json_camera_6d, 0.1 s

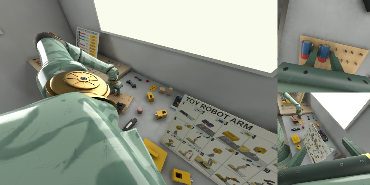R 443 84 -63, -20 -23 95, 78 -62 1, 110. L -178 5 745, 0 69 73, 92 29 -27, 38. Base. Head 62 47. Camera 570, 0 -69 -73
{"right": {"position": [0.443, 0.084, -0.063], "rotation": [-0.592, -0.747, -0.303, 0.781, -0.624, 0.011], "gripper": 0.110}, "left": {"position": [-0.178, 0.005, 0.745], "rotation": [0.397, -0.667, 0.631, 0.918, 0.291, -0.270], "gripper": 0.038}, "base": [0.000, 0.000, 0.000], "head": [1.075, 0.813]}

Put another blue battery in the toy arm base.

{"right": {"position": [0.443, 0.085, -0.063], "rotation": [-0.592, -0.747, -0.303, 0.781, -0.624, 0.012], "gripper": 0.110}, "left": {"position": [-0.178, 0.006, 0.745], "rotation": [0.397, -0.667, 0.631, 0.918, 0.291, -0.270], "gripper": 0.000}, "base": [0.000, 0.000, 0.000], "head": [1.074, 0.813]}
